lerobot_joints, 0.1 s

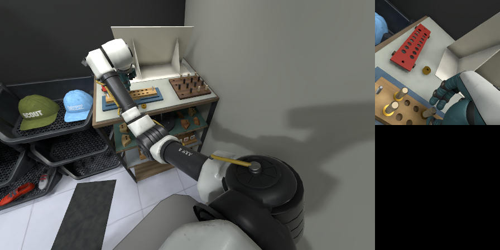R joints 61 -2 78 -17 -95 15, 674 -267 82, 4 -5 -100, 92 -38 5, 17, tips 15 31 124, 24 63 125, 7 63 125, -10 41 63, -22 40 57. Torso joints 244. Base. Head -46 45. Camera 110 -61 456, 40 -51 -76, -71 -70 9
{"j1.pos": 61.2, "j2.pos": -1.7, "j3.pos": 78.5, "j4.pos": -17.4, "j5.pos": -94.7, "j6.pos": 15.1, "grip.pos": 18, "thumb_x.pos": 15.1, "thumb_y.pos": 31.1, "thumb_z.pos": 124.4, "index_x.pos": 23.8, "index_y.pos": 62.8, "index_z.pos": 125.3, "middle_x.pos": 6.6, "middle_y.pos": 62.9, "middle_z.pos": 124.9, "ring_x.pos": -9.5, "ring_y.pos": 40.6, "ring_z.pos": 62.5, "little_x.pos": -21.7, "little_y.pos": 40.3, "little_z.pos": 56.9, "t1.pos": 243.8, "forward.pos": 0.0, "left.pos": 0.0, "turn_left.pos": 0.0, "pan.pos": -45.8, "tilt.pos": 44.6}

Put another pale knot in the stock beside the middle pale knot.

{"j1.pos": 64.0, "j2.pos": 1.6, "j3.pos": 78.0, "j4.pos": -16.2, "j5.pos": -97.2, "j6.pos": 15.8, "grip.pos": 18, "thumb_x.pos": 15.1, "thumb_y.pos": 31.1, "thumb_z.pos": 124.6, "index_x.pos": 23.9, "index_y.pos": 62.5, "index_z.pos": 125.4, "middle_x.pos": 6.6, "middle_y.pos": 63.4, "middle_z.pos": 125.1, "ring_x.pos": -9.6, "ring_y.pos": 40.7, "ring_z.pos": 63.6, "little_x.pos": -21.6, "little_y.pos": 40.3, "little_z.pos": 58.8, "t1.pos": 243.9, "forward.pos": 0.2, "left.pos": 0.0, "turn_left.pos": 0.0, "pan.pos": -45.8, "tilt.pos": 44.7}
